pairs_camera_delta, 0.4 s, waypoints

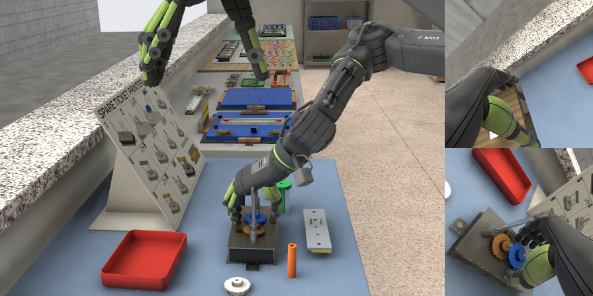R 64 137 992, 6 82 57, -99 -1 11, 54, tips 15 12 125, 21 81 126, 4 81 126, -13 81 122, -27 83 109. L -16 -85 557, 3 94 33, 100 -1 -6, 96, tips 15 12 123, 21 -106 124, 4 -106 125, -13 -107 122, -28 -104 102. Base. Camera 513, -3 -94 -33

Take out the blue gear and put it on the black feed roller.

R: position x=+0 y=+0 z=+0 grip=-12 thumb thumb_x=+0 thumb_y=+6 thumb_z=+0 index index_x=+0 index_y=-8 index_z=+0 middle middle_x=+0 middle_y=-9 middle_z=+0 ring ring_x=+0 ring_y=-7 ring_z=+0 little little_x=+0 little_y=-6 little_z=+0 | L: position x=+0 y=+0 z=+0 rotation rx=+0.1 ry=+0.0 rz=+0.0 | base forward=+0 left=+0 turn_left=+0.0
